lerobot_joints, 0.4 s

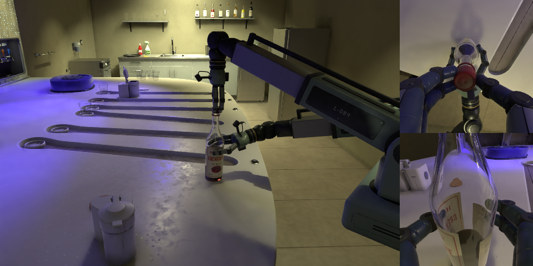R joints -14 75 121 86 -42 -7, 683 161 1017, 52 82 -24, 84 -54 0, 59, tips 0 -40 145, 12 35 146, -12 37 146. L joints -2 109 243 0 -109 142, 677 153 1185, 0 1 -100, 77 -64 -1, 22, tips 0 20 144, 12 -20 145, -12 -19 145. Torso joints 707. Camera -15 989 1477, 64 -69 -34, -73 -68 0
{"right_j1.pos": -14.5, "right_j2.pos": 74.9, "right_j3.pos": 121.0, "right_j4.pos": 86.0, "right_j5.pos": -41.6, "right_j6.pos": -7.4, "right_grip.pos": 47, "right_thumb_x.pos": 0.0, "right_thumb_y.pos": -39.7, "right_thumb_z.pos": 144.8, "right_index_x.pos": 11.5, "right_index_y.pos": 35.5, "right_index_z.pos": 146.1, "right_middle_x.pos": -11.5, "right_middle_y.pos": 37.2, "right_middle_z.pos": 146.5, "left_j1.pos": -1.7, "left_j2.pos": 108.8, "left_j3.pos": 242.7, "left_j4.pos": -0.4, "left_j5.pos": -108.9, "left_j6.pos": 141.6, "left_grip.pos": 18, "left_thumb_x.pos": 0.0, "left_thumb_y.pos": 19.7, "left_thumb_z.pos": 144.2, "left_index_x.pos": 11.5, "left_index_y.pos": -20.0, "left_index_z.pos": 145.5, "left_middle_x.pos": -11.5, "left_middle_y.pos": -19.1, "left_middle_z.pos": 145.3, "t1.pos": 706.7}

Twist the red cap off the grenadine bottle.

{"right_j1.pos": -14.5, "right_j2.pos": 74.8, "right_j3.pos": 122.0, "right_j4.pos": 85.9, "right_j5.pos": -41.6, "right_j6.pos": -7.2, "right_grip.pos": 35, "right_thumb_x.pos": 0.0, "right_thumb_y.pos": -5.7, "right_thumb_z.pos": 135.1, "right_index_x.pos": 11.5, "right_index_y.pos": 5.8, "right_index_z.pos": 138.1, "right_middle_x.pos": -11.5, "right_middle_y.pos": 6.4, "right_middle_z.pos": 138.4, "left_j1.pos": -1.7, "left_j2.pos": 108.7, "left_j3.pos": 241.6, "left_j4.pos": -0.4, "left_j5.pos": -108.9, "left_j6.pos": 143.4, "left_grip.pos": 6, "left_thumb_x.pos": 0.0, "left_thumb_y.pos": 3.7, "left_thumb_z.pos": 138.2, "left_index_x.pos": 11.5, "left_index_y.pos": -8.0, "left_index_z.pos": 141.5, "left_middle_x.pos": -11.5, "left_middle_y.pos": -7.0, "left_middle_z.pos": 141.3, "t1.pos": 706.5}
